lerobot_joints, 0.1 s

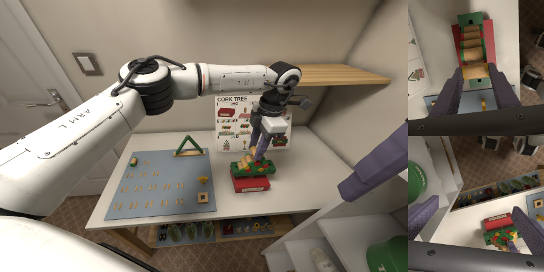R joints 136 51 -95 118 -50 103 -109, 310 -200 384, 0 0 -100, 0 100 0, 128. L joints 100 -1 -99 58 -77 88 -7, 530 -28 201, 0 0 -100, -91 -42 0, 43. Torso joints 370. Base. Head 20 41. Camera 149 29 567, 71 26 -66, 35 -94 0
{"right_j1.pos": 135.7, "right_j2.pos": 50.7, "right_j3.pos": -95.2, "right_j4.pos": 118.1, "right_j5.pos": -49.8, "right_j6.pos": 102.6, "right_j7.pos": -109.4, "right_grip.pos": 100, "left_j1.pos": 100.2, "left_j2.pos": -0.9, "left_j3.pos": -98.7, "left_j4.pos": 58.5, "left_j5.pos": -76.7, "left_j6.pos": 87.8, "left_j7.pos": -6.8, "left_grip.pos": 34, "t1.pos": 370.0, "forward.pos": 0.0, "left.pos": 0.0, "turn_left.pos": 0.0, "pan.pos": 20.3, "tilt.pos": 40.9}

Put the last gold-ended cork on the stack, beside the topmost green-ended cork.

{"right_j1.pos": 135.7, "right_j2.pos": 50.7, "right_j3.pos": -95.2, "right_j4.pos": 118.1, "right_j5.pos": -49.8, "right_j6.pos": 102.6, "right_j7.pos": -109.4, "right_grip.pos": 100, "left_j1.pos": 99.1, "left_j2.pos": -0.9, "left_j3.pos": -99.3, "left_j4.pos": 58.6, "left_j5.pos": -77.3, "left_j6.pos": 86.9, "left_j7.pos": -6.8, "left_grip.pos": 24, "t1.pos": 370.0, "forward.pos": -0.2, "left.pos": 0.0, "turn_left.pos": 0.0, "pan.pos": 20.3, "tilt.pos": 40.9}
